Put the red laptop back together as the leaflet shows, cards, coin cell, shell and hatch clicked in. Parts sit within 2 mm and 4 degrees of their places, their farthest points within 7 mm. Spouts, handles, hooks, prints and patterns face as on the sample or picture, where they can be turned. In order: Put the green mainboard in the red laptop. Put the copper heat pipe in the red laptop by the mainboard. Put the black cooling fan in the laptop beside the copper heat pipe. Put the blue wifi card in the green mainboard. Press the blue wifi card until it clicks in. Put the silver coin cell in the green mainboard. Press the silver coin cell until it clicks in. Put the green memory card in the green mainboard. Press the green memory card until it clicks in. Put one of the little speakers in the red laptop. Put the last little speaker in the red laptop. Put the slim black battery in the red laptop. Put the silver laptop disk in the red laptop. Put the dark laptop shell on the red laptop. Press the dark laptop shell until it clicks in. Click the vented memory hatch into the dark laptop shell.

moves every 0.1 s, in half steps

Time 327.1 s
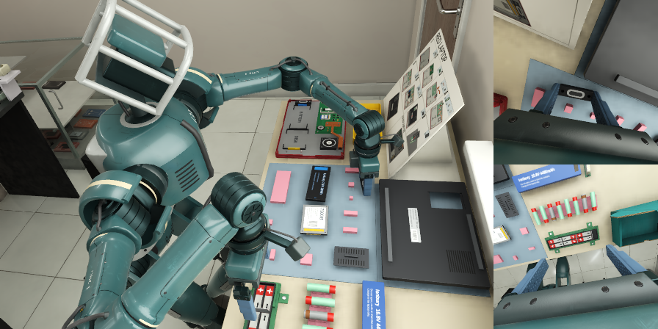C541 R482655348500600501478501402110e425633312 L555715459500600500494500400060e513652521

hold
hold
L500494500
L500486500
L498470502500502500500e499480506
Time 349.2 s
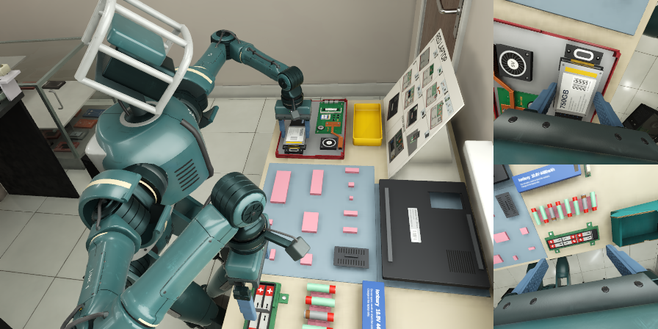C541 R482655348500600501478501402110e425633312 L511710520500600500402500522069e460646574

hold
L500504500
L500508500
L500510498
L500510498
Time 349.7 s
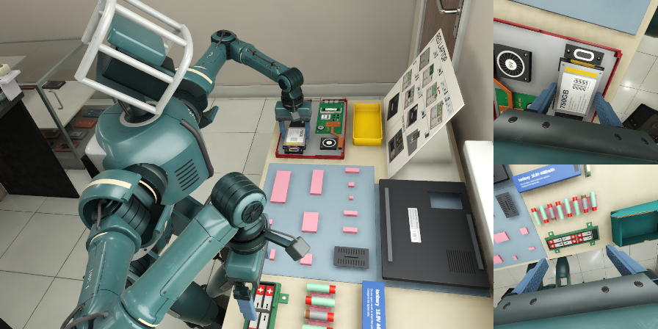C541 R482655348500600501478501402110e425633312 L511711520500600500402500522069e460646574

L500510500
L500510502
hold
hold
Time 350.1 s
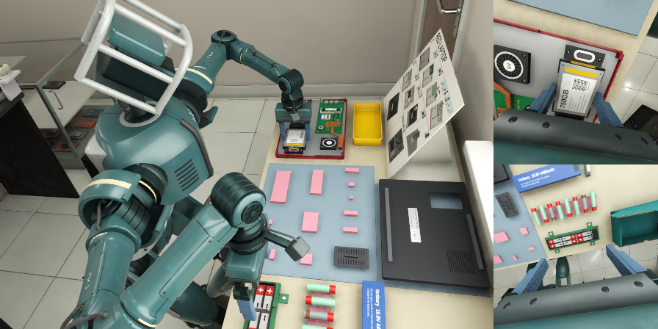C541 R482655348500600501478501402110e425633312 L511712520500600499402500522069e460646574

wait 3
L500502502
L500498502
hold
hold
L500500502502500500500
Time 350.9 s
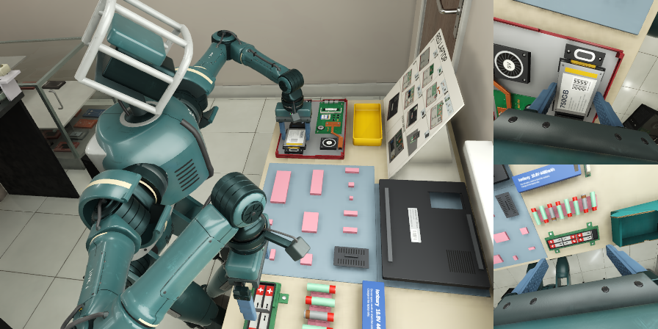C541 R482655348499600501478501403110e425633312 L511712520500600500402500522069e460646574

L500502502506500499500
L500504500506500499500
L500504500506500497500
hold
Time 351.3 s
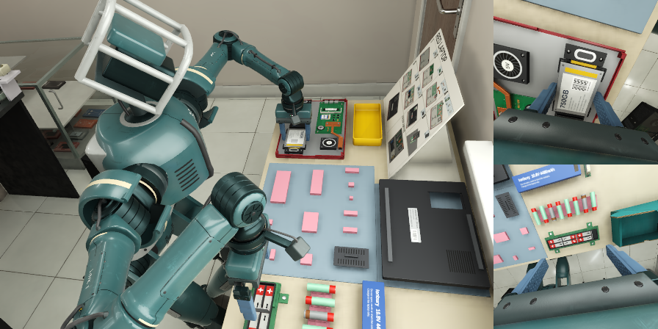C541 R482655348500600501478501402110e425633312 L511713520501600504402500522069e461647574

hold
hold
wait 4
L500500500500500500510
L500500500500500500509
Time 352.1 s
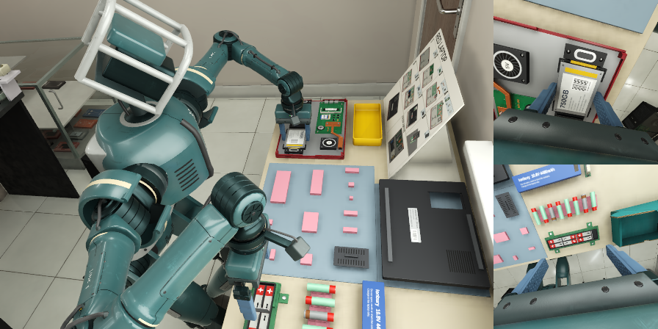C541 R482655348500600501478501402110e425633312 L511713520502600504402501522069e461647574

hold
hold
L500496500
L498486500
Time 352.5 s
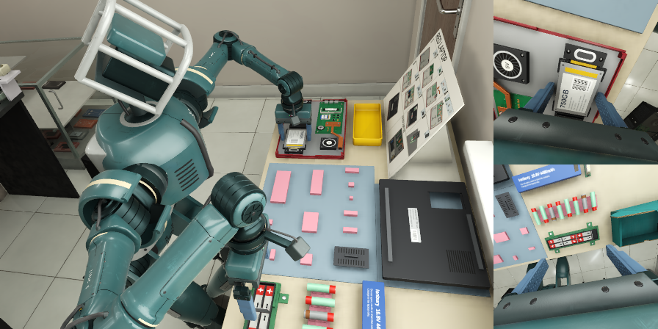C541 R482655348500600501478501402110e425633312 L511713520502600504402501522078e461647574

L500468498
L502448498
L508446485500500502460
L518456466500500502460
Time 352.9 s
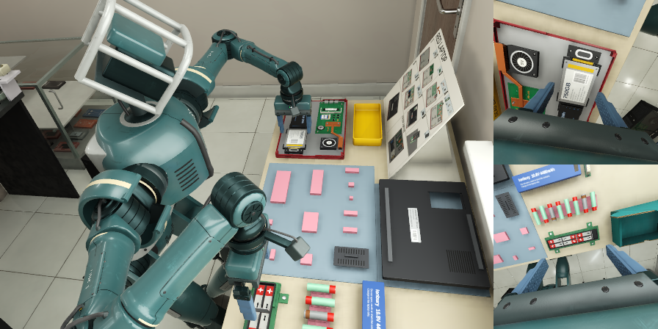C541 R482655348500600501478501402110e425633312 L511703519501600504402500522076e462646573

L532470442500500500460
Re500502500 L541486421498500500460e590492460
L548496406498500500468
L552500406
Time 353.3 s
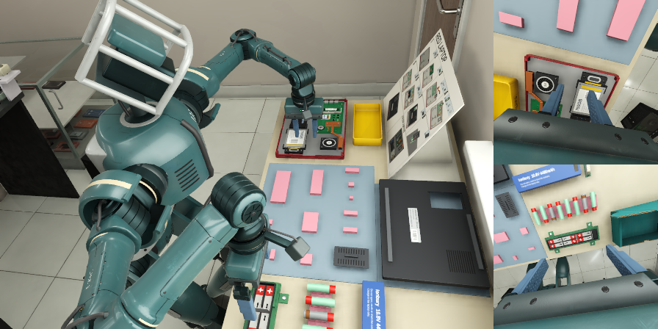C541 R482655348500600501478501402110e425633312 L520699503501600504402500522040e480645565

L550502404
L550502404498500500500
L550500404
L551500402e569494414
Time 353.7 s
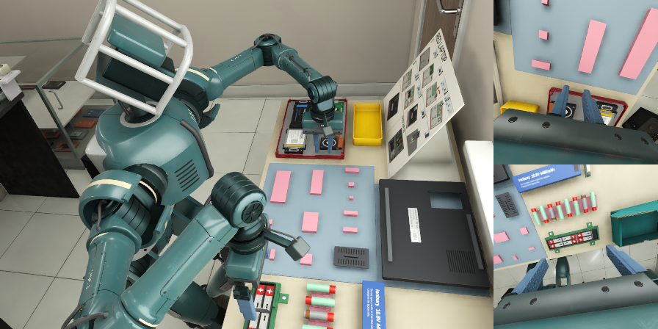C541 R482655348500600501478501402110e425633312 L530700482500600503402499522026e499645548

L551500402498500498500e559494415
L550500406e551496412
L550500406498500500500
L552500404
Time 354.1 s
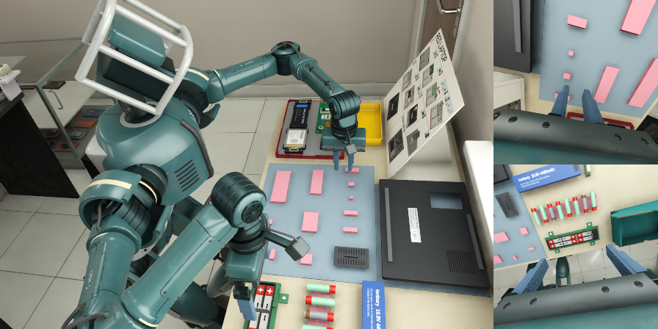C541 R482655348500600501478501402110e425633312 L541699461500600502402499522026e511644528

L550500406498500498500
L550500406498500498500
L552500406
L552500404498500498500
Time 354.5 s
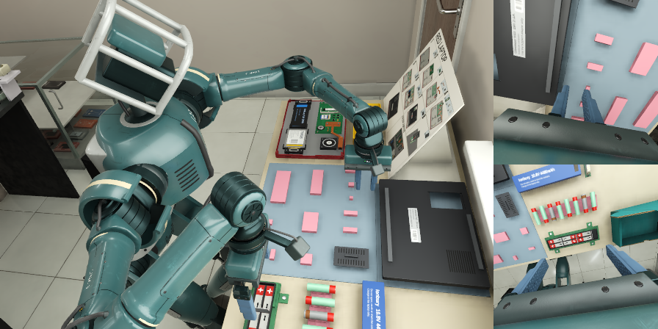C541 R482655348500600501478501402110e425633312 L552699440499600501402499522026e516645504

L547502414
L540508429
L529514451
L515520474
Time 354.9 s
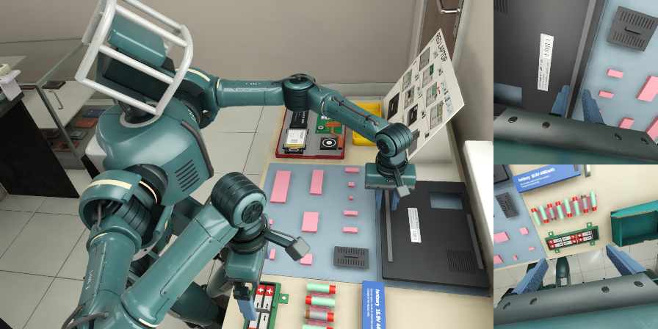C541 R482655348500600501478501402110e425633312 L560701425499600501402499521026e514646482

L507516493498500498500
L504508500
hold
hold
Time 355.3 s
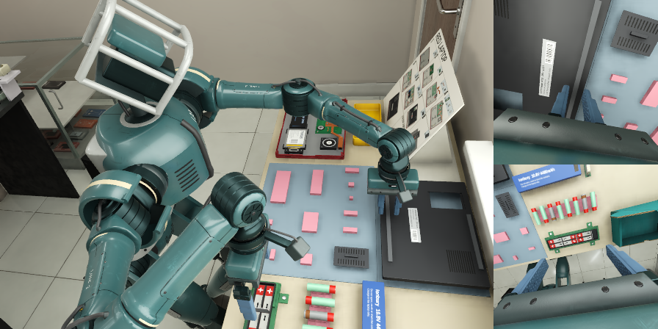C541 R482655348500600501478501402110e425633312 L561703422500600500402500522026e514647481

hold
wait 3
L500510502
L500520502500500502500e500504496
L500524500
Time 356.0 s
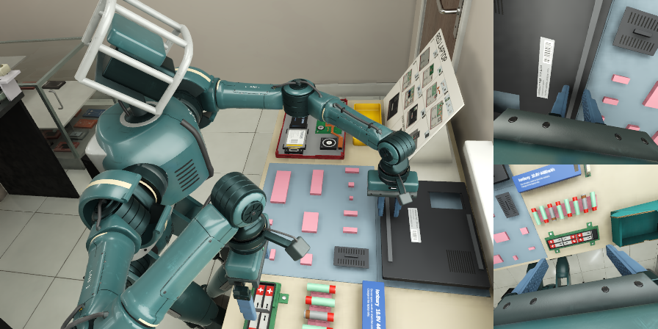C541 R482655348500600501478501402110e425633312 L561706423499600500402499521026e514648481

L502520498
L500512500
hold
hold
hold
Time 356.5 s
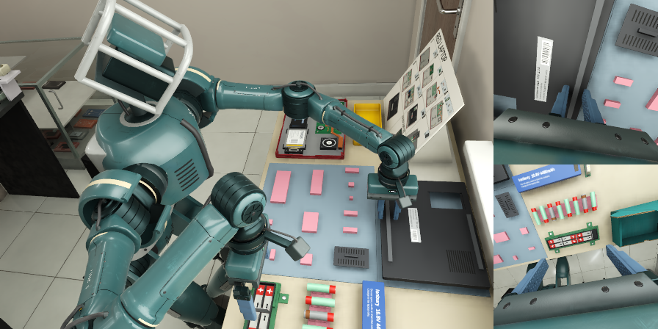C541 R482655348499600501478501402110e425633312 L561708423499600500402499521026e514649481

L500500500500500500481
hold
hold
hold
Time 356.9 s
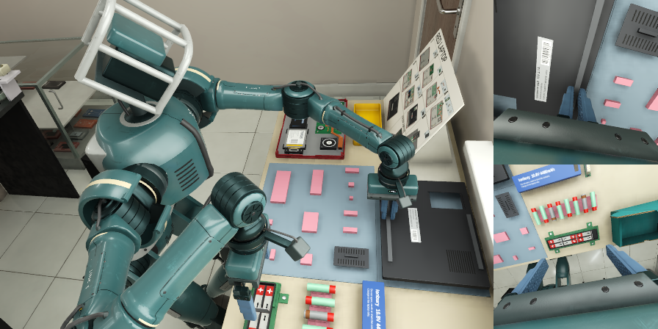C541 R482655348500600501478501402110e425633312 L561708423499600500402499521010e514649481

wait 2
L500494500
L498484500
L492474501
L482468504
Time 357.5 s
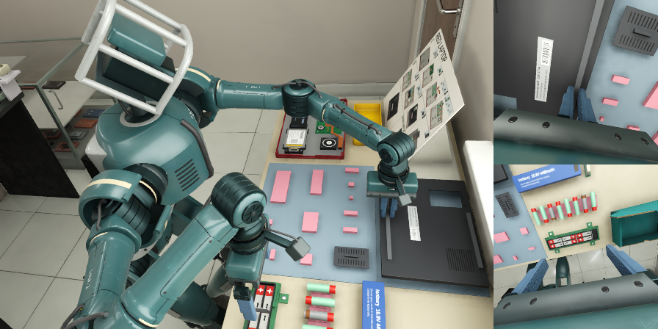C541 R482655348499600501478501402110e425633312 L560705423499600500402499522009e514648482

L463470508
L439482513
L419494517e510492567
L405498519e505494564
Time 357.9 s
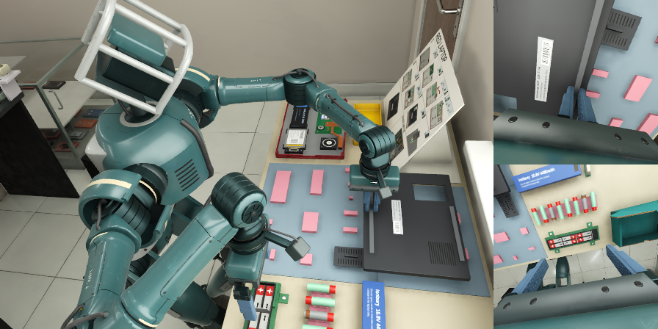C541 R482655348499600501478501402110e425633312 L550701425499600500402499521009e516646493

L402500519e500494558
L402500521e500498550
L400500521e498500540
L400500519e498500532
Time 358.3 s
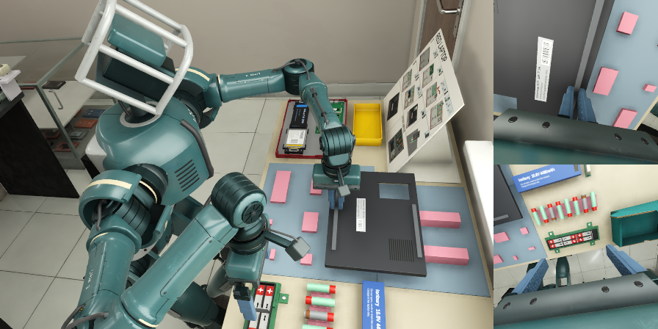C541 R482655348499600501478501403110e425633312 L529701430500600500402500521009e516645504

L400500521e497498528
L402500527e497498525
L410500538e495500531
L422500555e491500549
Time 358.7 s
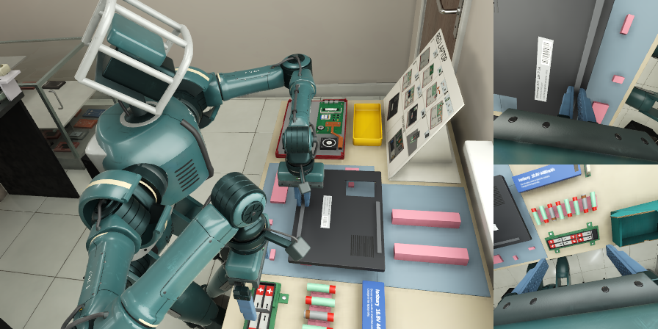C541 R482655348500600501478501402110e425633312 L508701435500600500402500521009e515645511

L441500565
L463500567
L477500567
L487500568
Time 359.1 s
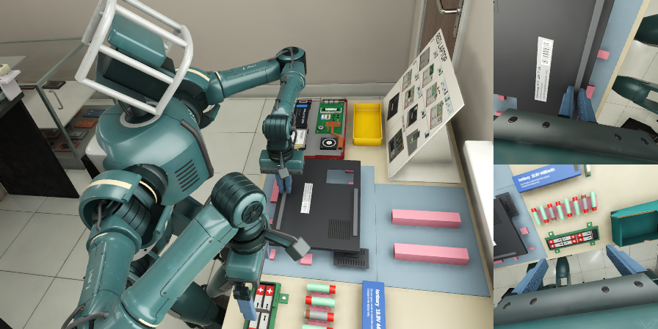C541 R482655348500600501478501402110e425633312 L497701451500600500402500521009e512645525

L496500569
L502500568
L506500570
L510500569
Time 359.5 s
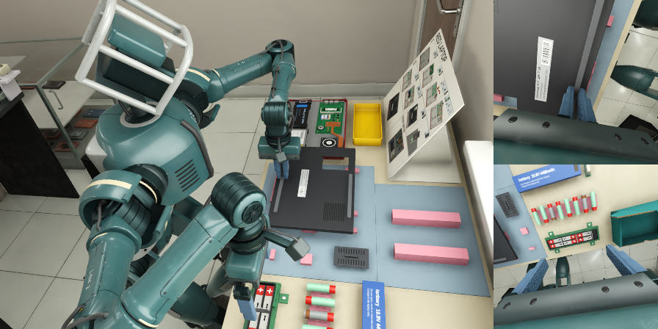C541 R482655348500600501478501402110e425633312 L497702466499600500402500522009e504646541

L512500567
L512500567e445494563
L512500567
L512500569
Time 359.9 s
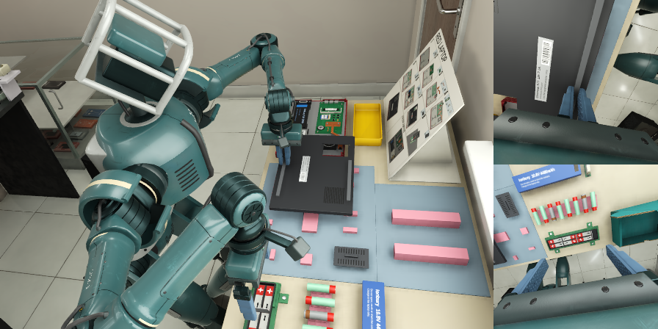C541 R482655348500600501478501402110e425633312 L499702481499600500402499522009e492645555

L512500569
L512500567
L512500567
L512500569
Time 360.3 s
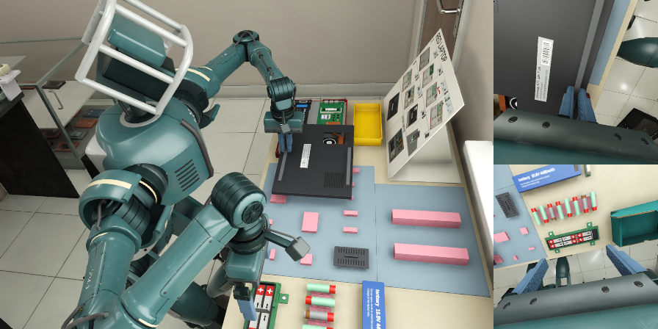C541 R482655348499600501478501402110e425633312 L502702494499600500402499522009e478646566

L512500567
L514500567
L514500567
L512500569
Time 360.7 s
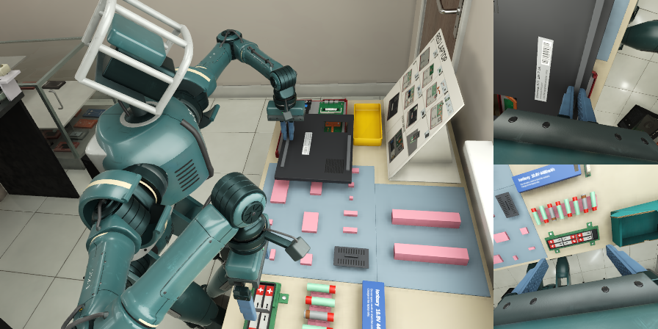C541 R482655348499600501478501402110e425633312 L505702510499600500402499522009e464646573

L512500567
L512500569
L512500567
L511498565
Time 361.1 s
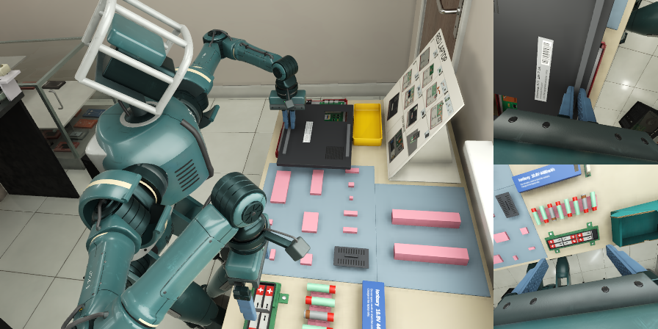C541 R482655348500600501478501402110e425633312 L507703525499600500402499522009e452646576

L510498555
L506500538e476504505
L504500522e486506504
Le494504503
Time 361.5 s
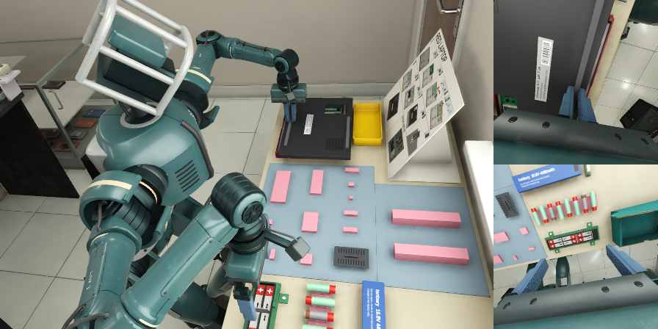C541 R482655348499600501478501402110e425633312 L509703534499600500402499522009e447646577

L500498502500500498500
hold
hold
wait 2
L500498500500500498500
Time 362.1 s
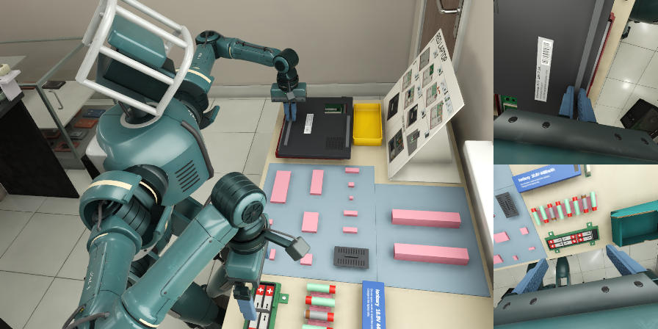C541 R482655348500600501478501402110e425633312 L509703534500600500402500522009e447646577

hold
hold
L499500506
L496502517
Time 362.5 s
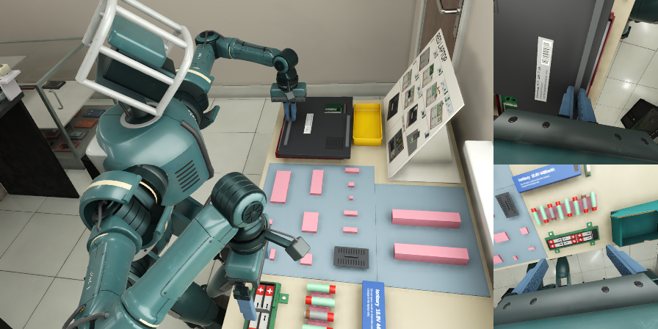C541 R482655348499600501478501402110e425633312 L509703534500600500402500522009e446646577

L493504529
L492504537
L490506539498500496500
L490508535
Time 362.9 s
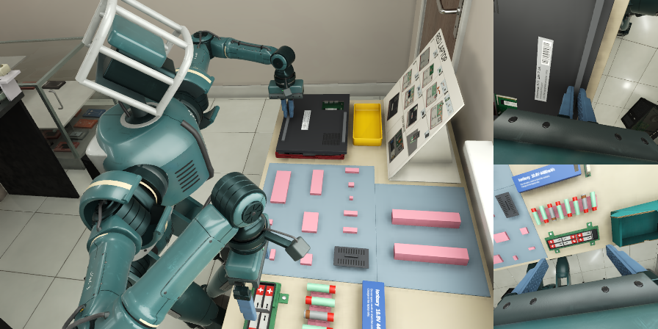C541 R482655348499600501478501402110e425633312 L507704542501600499402501522009e440646577

L494512523e484504502
L499514508e496504502
L500514500e500502502
L498512500e500500502
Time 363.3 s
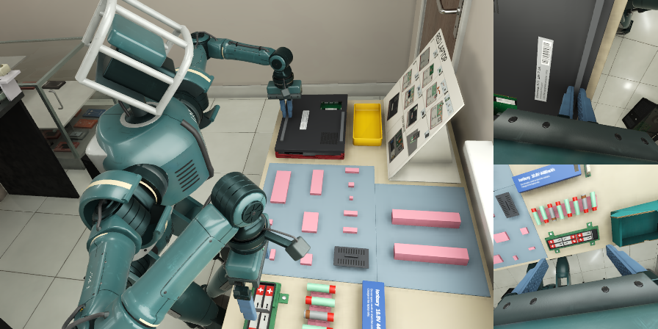C541 R482655348500600501478501402110e425633312 L506707545501600499402501522009e438646577

L500512500e502500502
L500508500e502500500
L500504500e500500500
Le500500500
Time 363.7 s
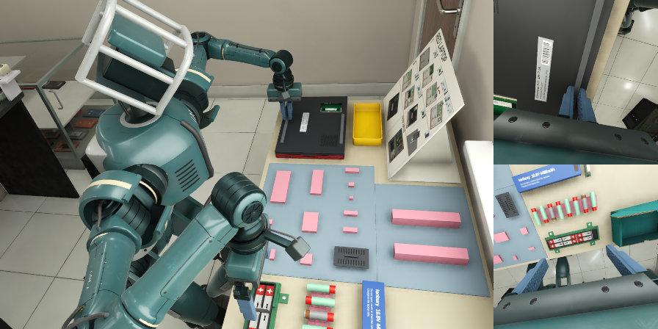C541 R482655348500600501478501402110e425633312 L506709545501600499402501522009e438646577

hold
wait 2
L500502500500500500511
hold
hold
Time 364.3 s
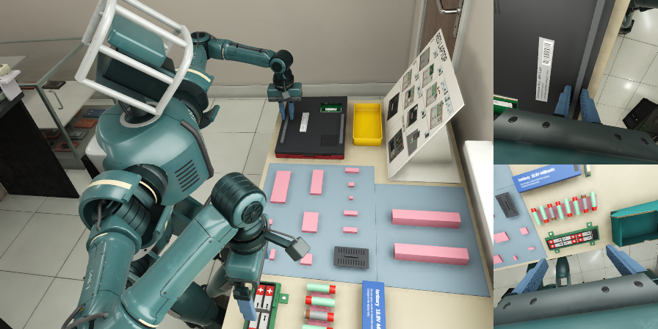C541 R482655348500600501478501402110e425633312 L506709545501600499402502522019e438646577

hold
L498496500
L498488500
L506480497
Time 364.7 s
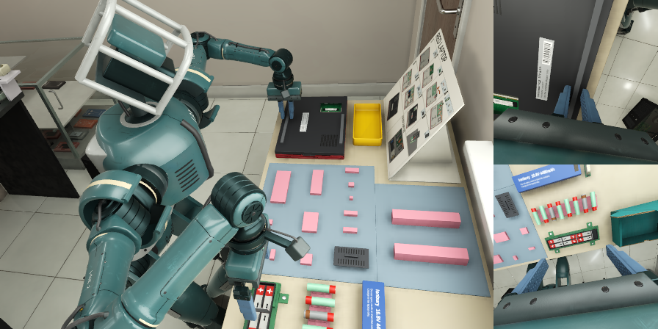C541 R482655348500600501478501402110e425633312 L506707545501600499402501522020e438646577

L517478492
L536484484
L557492473
L569500468502500502500
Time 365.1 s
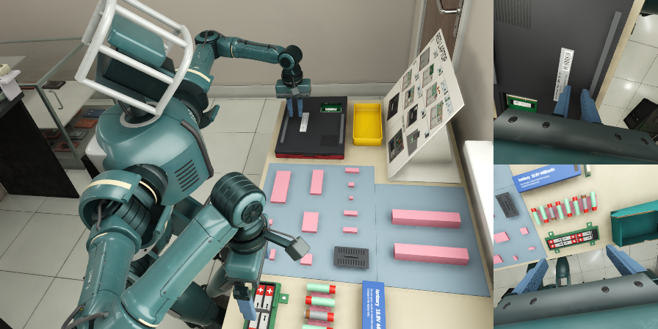C541 R482655348500600501478501402110e425633312 L515704541501600499402501522020e446646577

L573502466
L561504471
L544512481500500500500
L523520491
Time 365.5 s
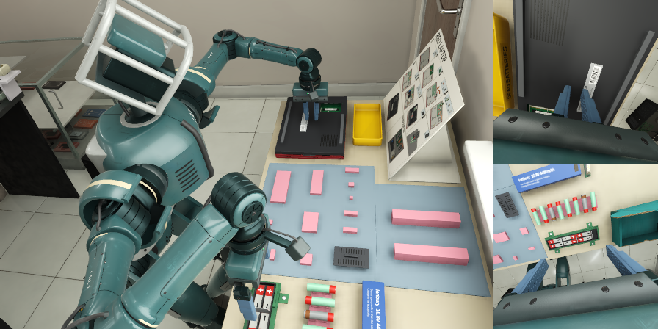C541 R482655348500600501478501402110e425633312 L527706535500600500402500522020e462646573

L510524497
L502524500
L500522500
L498526500
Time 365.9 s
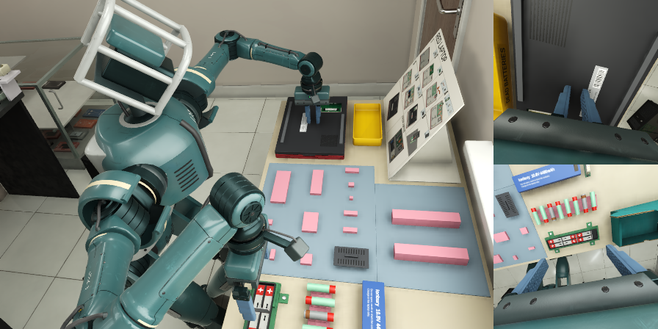C541 R482655348500600501478501402110e425633312 L528709535501600500402501522020e463647573

L498532500
L498534500
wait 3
L498522500
L498510500
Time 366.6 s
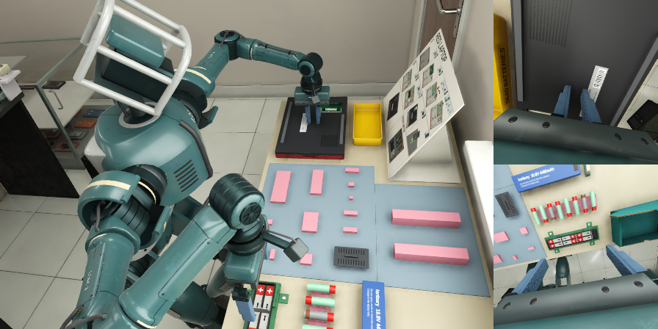C541 R482655348500600501478501403110e425633312 L528709535501600500402500522020e464647573

L499486494500498500500
L500462484500494500500
L501456458500486500500
L502470429500478500500
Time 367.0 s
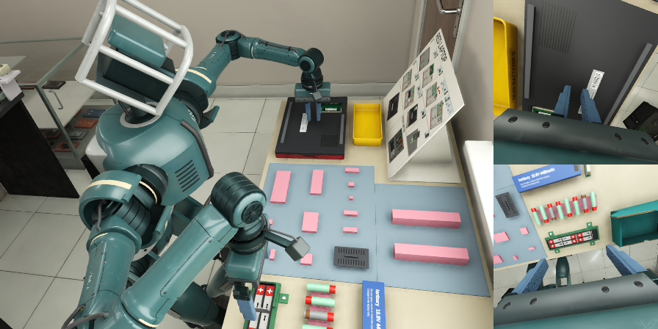C541 R482655348500600501478501403110e425633312 L528704533500600500402500518020e465647572

Re500500500 L506486407500470500500e556492476
L506496395500466500500e567490468
L506498389500464500500
L504502389500462500500
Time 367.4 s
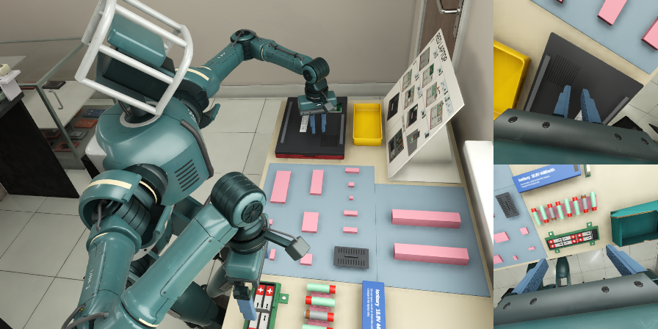C541 R482655348500600501478501402110e425633312 L529701509500600501400500492020e480645565

L504500391498462500500
L506500391498464500500
L506500389500462500500e573496429
L506502389500462500500e568492426
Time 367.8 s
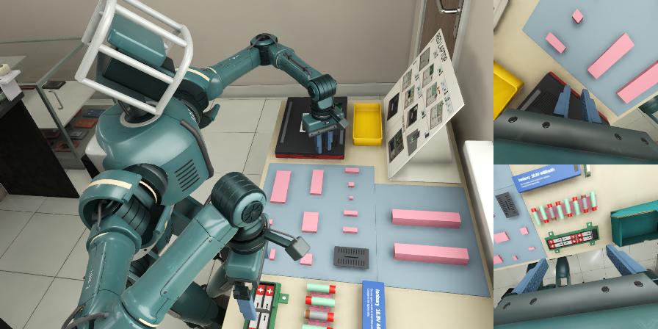C541 R482655348500600501478501402110e425633312 L529701488500600500405500469020e496645552

L506500389500462500500
L504500391500464500500
L506500389498464500500
L506500391498464498500
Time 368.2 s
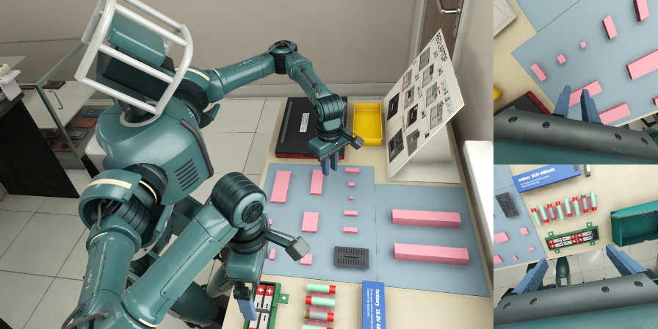C541 R482655348499600501478501402110e425633312 L531701461499600501419500441020e509645532

L506500389500462498500e537496399
L504500389500462500500e529496400
L504500391498464500500e521498399
L506500391498464500500e514502394
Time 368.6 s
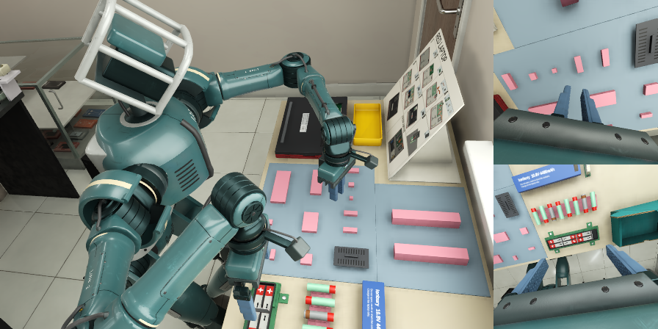C541 R482655348499600501478501402110e425633312 L531701437499600500439500421020e515645510

L508500388500464498500e506498389
L506500391500464498500
L506500391500464498500
L504504395498464498500
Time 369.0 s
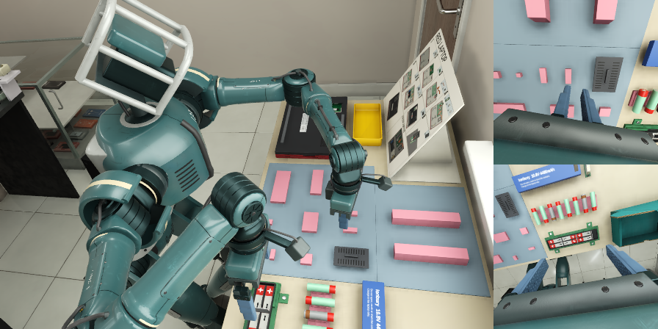C541 R482655348499600501478501403110e425633312 L532701416499600501459500409020e515645485

L504516413498472498500
L505524435500480500500
L504528463500488500500
L503524488
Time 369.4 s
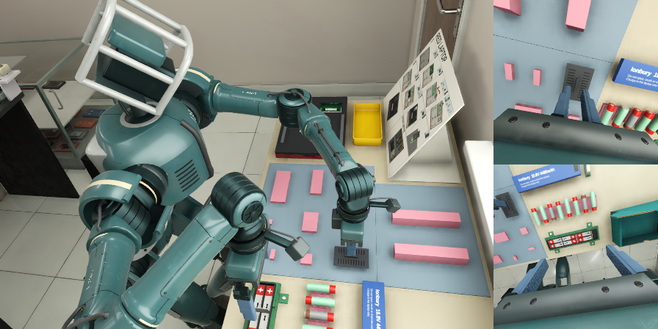C541 R482655348500600501478501402110e425633312 L533706398499600501478501402020e510648469

L502516500
hold
hold
hold
hold
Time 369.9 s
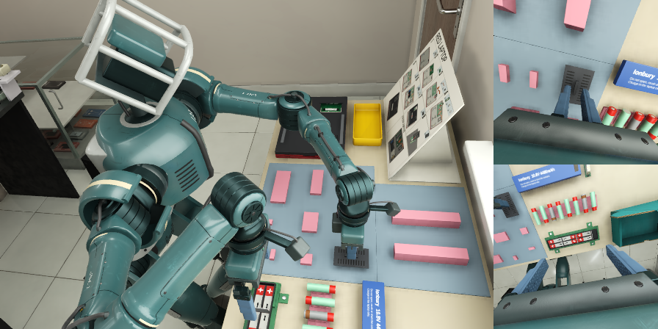C541 R482655348500600501478501402110e425633312 L533708398499600500478500402020e510649469

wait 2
L500508500
L500518500
L500524500
L500522500e498506502
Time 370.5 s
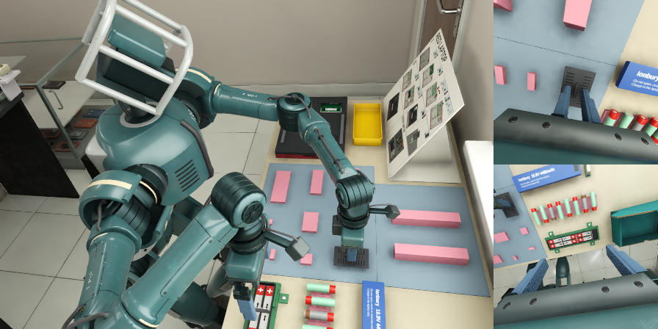C541 R482655348500600501478501402110e425633312 L533711398499600500478500402020e510651469

Le500500500
L500504500
hold
hold
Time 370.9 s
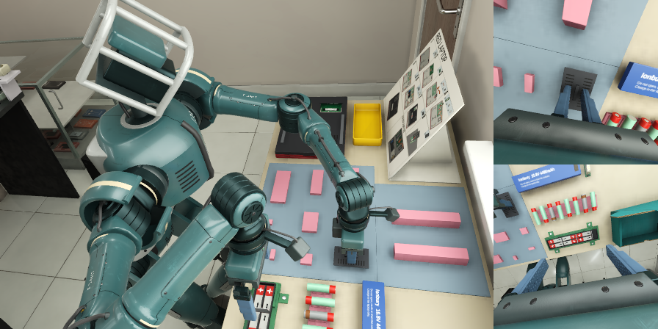C541 R482655348499600501478501402110e425633312 L533712398499600500478500402020e510651469

L498500500498500500480
hold
L500500500
hold
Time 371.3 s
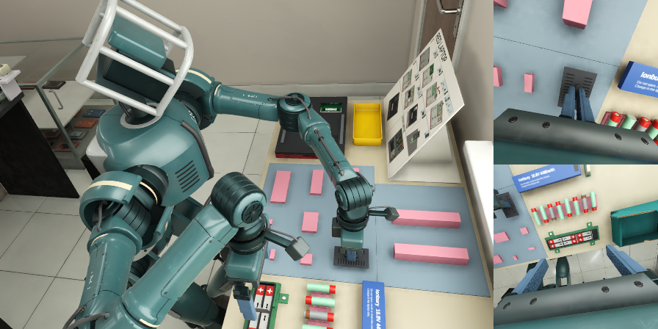C541 R482655348500600501478501402110e425633312 L533712398499600499478499402005e510651469

hold
hold
L500496500
L500486500
L501472506
